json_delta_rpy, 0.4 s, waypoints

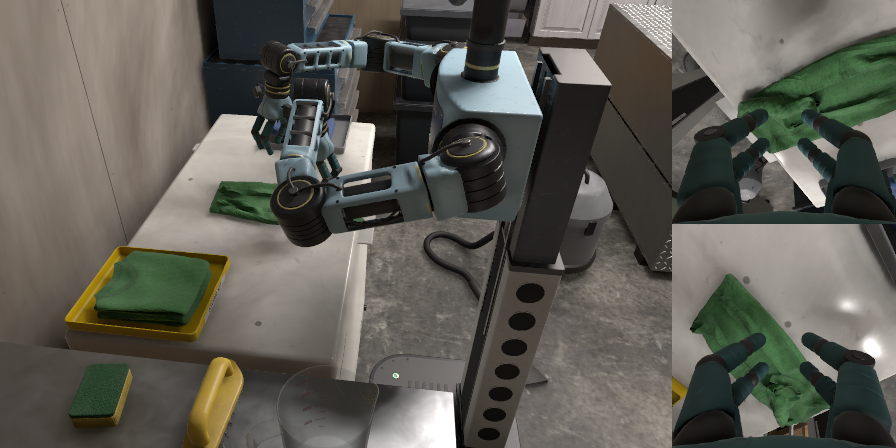R 502 -218 121, 11 3 -99, -62 -78 -9, 36, tips 18 -27 131, 19 26 131, -19 26 131, -19 -26 131. L 371 -63 118, 0 -14 -99, 90 -44 6, 33, tips 18 25 131, 19 -24 130, -19 -24 131, -19 24 131. Base. Camera 193 983 764, 10 -80 -59, -99 -13 1

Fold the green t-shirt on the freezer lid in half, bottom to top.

{"right": {"position": {"x": -95.0, "y": 11.8, "z": -5.7}, "rotation": {"roll": 4.5, "pitch": 8.0, "yaw": -25.9}, "thumb": {"thumb_x": 0.0, "thumb_y": -0.3, "thumb_z": 0.0}, "index": {"index_x": 0.0, "index_y": 0.7, "index_z": 0.1}, "middle": {"middle_x": 0.0, "middle_y": 0.7, "middle_z": 0.1}, "ring": {"ring_x": 0.0, "ring_y": -0.6, "ring_z": 0.0}}, "left": {"position": {"x": -28.6, "y": 9.1, "z": -11.5}, "rotation": {"roll": 0.0, "pitch": 1.8, "yaw": 11.8}, "grip": 0.33, "thumb": {"thumb_x": 0.0, "thumb_y": 1.4, "thumb_z": 0.6}, "index": {"index_x": 0.0, "index_y": -2.3, "index_z": 0.7}, "middle": {"middle_x": 0.0, "middle_y": -2.7, "middle_z": 0.7}, "ring": {"ring_x": 0.0, "ring_y": 3.0, "ring_z": 0.7}}, "base": {"forward": 0.0, "left": 0.1, "turn_left": 0.0}}
